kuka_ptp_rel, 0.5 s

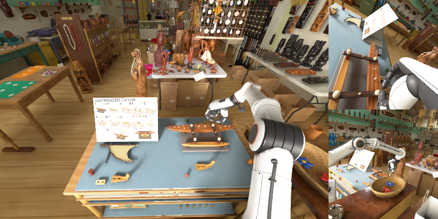R joints 0 49 56 10 88 -119, 754 128 133, 0 -5 -100, 11 99 -5, 0, tips 24 52 155, 26 78 157, 9 62 105, -14 57 94, -30 55 85. Torso joints 519. Base. Camera 22 190 758, 72 30 -62, 38 -92 0

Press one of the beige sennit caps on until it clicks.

PTP_REL {A1 0.90, A2 -0.02, A3 2.25, A4 3.56, A5 -1.68, A6 -2.45}
SET_thumb({thumb_x 0.0, thumb_y 1.7, thumb_z -0.7})
SET_index({index_x -0.5, index_y -1.5, index_z 0.0})
